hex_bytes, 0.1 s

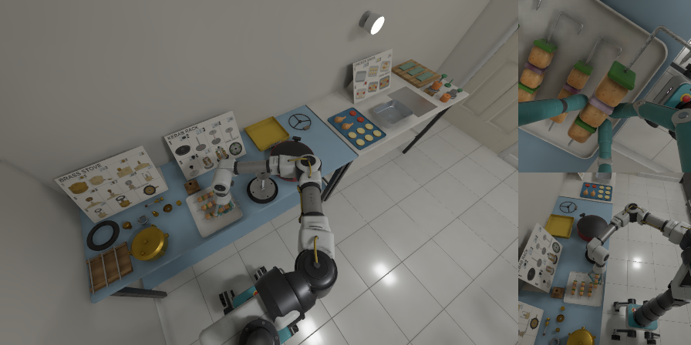R -195 1040 411, -13 99 -8, 52 0 -86, 19, tips 0 -27 199, 7 7 197, -10 6 197. Base. Camera 1131, 0 85 53, 100 0 0

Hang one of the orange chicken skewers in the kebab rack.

8A47A37B37FD8F37FBF9F8008008008117FE807800800800800800800
